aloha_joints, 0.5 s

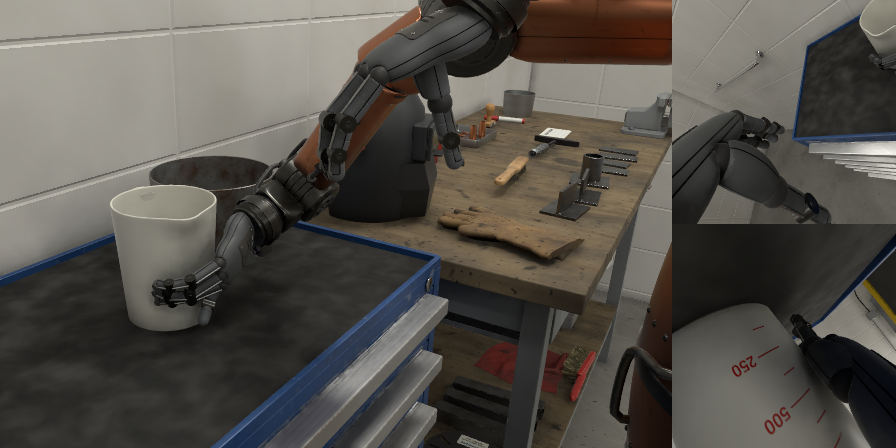R joints 8 79 -45 70 -54 -74 -63, 667 -310 1023, 99 -5 -14, 0 94 -33, 0, tips 48 86 63, 17 74 106, 3 74 105, -11 76 102. L joints -47 36 -19 108 -62 27 82, 489 -46 1228, 0 0 -100, -100 0 0, 81, tips 13 10 103, 18 -89 104, 3 -89 105, -11 -90 102. Torso joints 323. Camera 657 416 1360, -24 -90 -35, -97 25 3
[-0.829, 0.633, -0.323, 1.886, -1.073, 0.476, 1.423, 1.00, 0.013, 0.010, 0.103, 0.018, -0.089, 0.104, 0.003, -0.089, 0.105, -0.011, -0.090, 0.102, 0.143, 1.387, -0.792, 1.225, -0.934, -1.296, -1.094, 0.00, 0.048, 0.086, 0.063, 0.017, 0.074, 0.106, 0.003, 0.074, 0.105, -0.011, 0.076, 0.102, 0.323]

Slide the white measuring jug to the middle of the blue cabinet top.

[-0.829, 0.631, -0.323, 1.887, -1.074, 0.477, 1.422, 1.00, 0.013, 0.010, 0.103, 0.018, -0.089, 0.104, 0.003, -0.089, 0.105, -0.011, -0.090, 0.102, 0.116, 1.367, -0.786, 1.297, -0.920, -1.306, -1.134, 0.01, 0.048, 0.086, 0.063, 0.018, 0.075, 0.105, 0.003, 0.075, 0.105, -0.011, 0.076, 0.102, 0.323]
